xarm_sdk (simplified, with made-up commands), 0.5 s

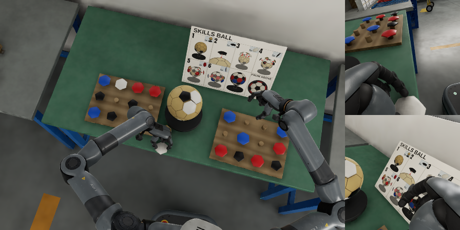R 614 -199 1051, -16 39 -91, 93 37 0, 40, tips 17 7 124, 27 85 125, 6 44 75, -13 40 67. L 471 164 796, -40 -2 -91, -18 98 6, 24, tips 17 -19 124, 26 -74 125, 6 -44 75, -13 -40 67. Base. Camera 103 66 2334, 32 4 -95, 13 -99 0
right.set_servo_cartesian([614.4, -199.0, 1051.4, 179.9, -24.9, 111.9])
right.set_gripper_position(357)
right.move_thumb(16.7, 7.4, 123.5)
right.move_index(27.0, 84.9, 124.7)
right.move_middle(5.6, 43.7, 74.9)
right.move_ring(-13.1, 40.3, 66.8)
left.set_servo_cartesian([471.4, 163.6, 796.4, 176.2, -23.6, -167.9])
left.set_gripper_position(213)
left.move_thumb(17.0, -18.5, 123.7)
left.move_index(26.0, -74.3, 125.1)
left.move_middle(5.6, -43.9, 74.7)
left.move_ring(-13.1, -40.1, 66.8)
base.move(0.0, 0.0, 0.0)

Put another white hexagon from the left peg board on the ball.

right.set_servo_cartesian([614.5, -199.0, 1051.3, 179.9, -24.9, 111.9])
right.set_gripper_position(358)
right.move_thumb(16.9, 7.1, 123.5)
right.move_index(27.2, 85.0, 124.7)
right.move_middle(5.6, 43.8, 74.7)
right.move_ring(-13.3, 40.3, 66.9)
left.set_servo_cartesian([470.5, 163.3, 793.6, 176.2, -23.6, -167.9])
left.set_gripper_position(48)
left.move_thumb(18.0, -36.2, 120.1)
left.move_index(24.9, -58.2, 121.2)
left.move_middle(5.6, -43.9, 71.7)
left.move_ring(-13.1, -40.1, 63.9)
